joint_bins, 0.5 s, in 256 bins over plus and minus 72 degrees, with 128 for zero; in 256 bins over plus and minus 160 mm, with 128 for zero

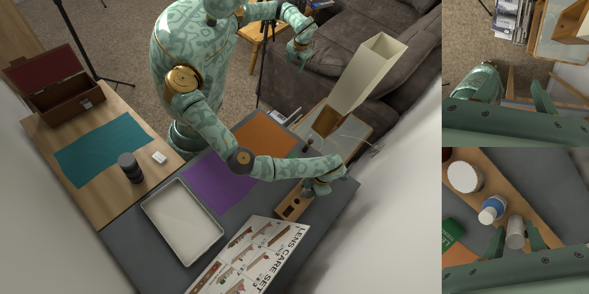R joints 84 31 -73 59 109 -109 -156, 631 -277 71, 0 0 -100, 59 -80 0, 38. L joints 80 60 -61 126 135 -138 -3, 422 281 178, 5 9 -99, 89 -45 1, 60. Torso joints 264. Base. Camera 394 -741 935, -15 51 -85, 93 37 6

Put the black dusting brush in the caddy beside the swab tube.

138 130 126 140 138 117 153 87 128 128 128 128 128 128 128 139 128 128 128 128
